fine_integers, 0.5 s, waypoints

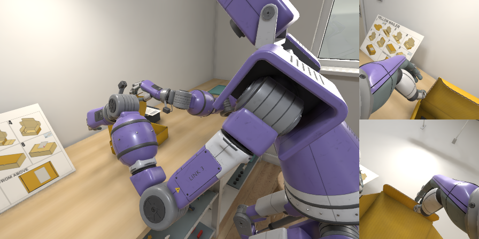R 610 -17 239, 86 9 -50, 49 5 87, 9, tips 15 36 124, 21 60 126, 4 60 125, -13 59 122. L 626 143 197, 48 -61 -63, -78 -63 2, 29, tips 15 -25 124, 21 -69 126, 4 -69 125, -12 -70 122. Base. Camera 55 566 516, 44 -77 -45, -88 -48 -4
60952,-1693,23900,15092,16786,9742,908,1482,3612,12424,2116,6049,12594,393,5991,12495,-1304,5867,12244,62561,14318,19703,22973,-10783,10722,2942,1469,-2473,12426,2106,-6913,12553,445,-6918,12511,-1237,-6965,12186,0,0,0

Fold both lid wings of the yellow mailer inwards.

60895,-7983,27938,18357,19290,9936,3467,1480,2255,12419,2095,7194,12498,392,7194,12478,-1249,7196,12197,62194,13605,19666,23964,-9653,10581,2911,1479,-2466,12425,2105,-6917,12552,446,-6921,12507,-1237,-7028,12184,0,3,5
